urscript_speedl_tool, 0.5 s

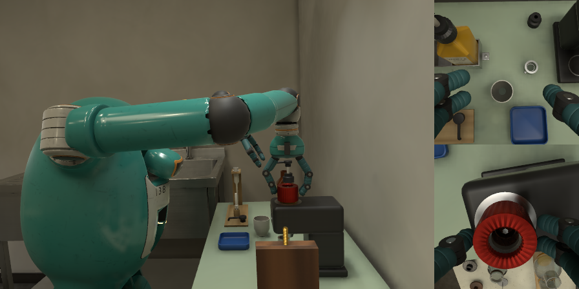R 179 235 851, 0 100 1, 98 0 -20, 57, tips 0 -38 145, 12 37 146, -12 36 146. L 128 192 1073, 48 87 -8, -17 1 -99, 69, tips 0 44 145, 12 -43 146, -12 -43 147. Base. Camera 460, -1 12 99, 100 6 0

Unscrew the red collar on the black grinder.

speedl(in_tool([0.000, 0.000, 0.000, 0.00, 0.00, 1.93]), a=5) # right
rq_move(136) # right
set_thumb([0.000, -0.003, 0.000]) # right
set_index([0.000, 0.000, 0.000]) # right
set_middle([0.000, 0.002, 0.000]) # right
speedl(in_tool([0.000, 0.000, 0.000, 0.00, 0.00, 0.00]), a=5) # left
rq_move(113) # left
set_thumb([0.000, 0.000, 0.000]) # left
set_index([0.000, 0.000, 0.000]) # left
set_middle([0.000, 0.000, 0.000]) # left
set_base([0.000, 0.000, 0.000])
